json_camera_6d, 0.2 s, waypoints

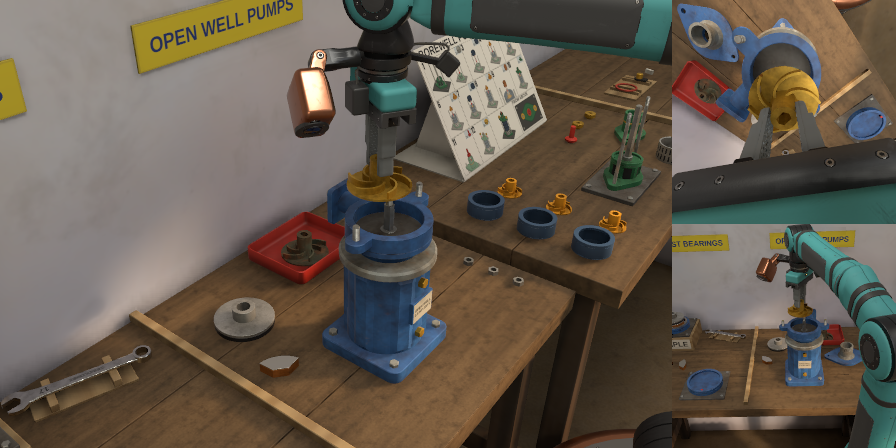R 59 -85 932, 0 85 53, 34 49 -80, 27. Camera 1480, -1 -85 -53
{"arm": {"position": [0.059, -0.085, 0.932], "rotation": [0.941, -0.181, 0.284, 0.337, 0.495, -0.801], "gripper": 0.027}}

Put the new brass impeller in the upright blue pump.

{"arm": {"position": [0.075, -0.082, 0.940], "rotation": [0.965, -0.143, 0.220, 0.262, 0.507, -0.821], "gripper": 0.000}}
